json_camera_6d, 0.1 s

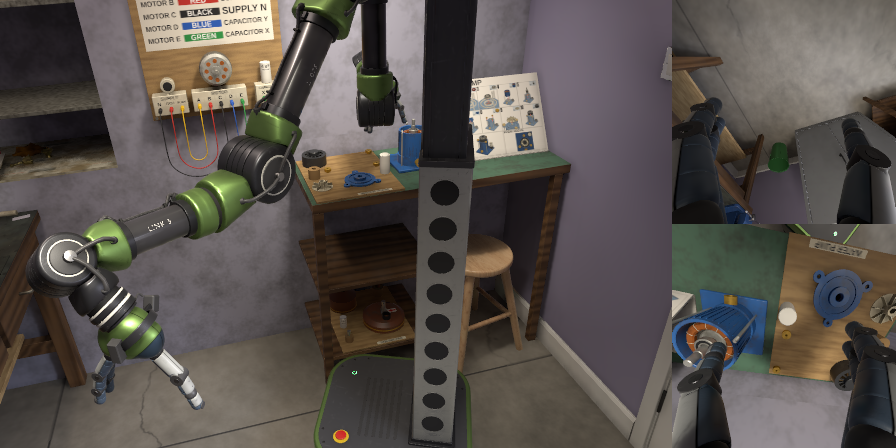R 173 -344 1865, 5 87 49, -87 28 -41, 126, tips 0 -75 146, 12 74 147, -12 74 147. L -276 252 804, 5 87 49, 98 5 -19, 126, tips 0 75 145, 12 -74 147, -12 -74 147. Base. Camera 806, -5 -87 -49
{"right": {"position": [0.173, -0.344, 1.865], "rotation": [0.492, 0.404, -0.771, -0.869, 0.281, -0.407], "gripper": 0.126, "thumb": [0.000, -0.075, 0.146], "index": [0.012, 0.074, 0.147], "middle": [-0.012, 0.074, 0.147]}, "left": {"position": [-0.276, 0.252, 0.804], "rotation": [0.186, -0.488, 0.853, 0.981, 0.047, -0.187], "gripper": 0.126, "thumb": [0.000, 0.075, 0.145], "index": [0.012, -0.074, 0.147], "middle": [-0.012, -0.074, 0.147]}, "base": [0.000, 0.000, 0.000]}

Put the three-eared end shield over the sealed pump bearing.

{"right": {"position": [0.148, -0.321, 1.854], "rotation": [0.544, 0.386, -0.745, -0.838, 0.296, -0.458], "gripper": 0.126, "thumb": [0.000, -0.074, 0.146], "index": [0.012, 0.073, 0.147], "middle": [-0.012, 0.074, 0.147]}, "left": {"position": [-0.276, 0.252, 0.804], "rotation": [0.186, -0.487, 0.853, 0.981, 0.048, -0.186], "gripper": 0.126, "thumb": [0.000, 0.075, 0.145], "index": [0.012, -0.074, 0.147], "middle": [-0.012, -0.074, 0.147]}, "base": [0.000, 0.000, 0.000]}
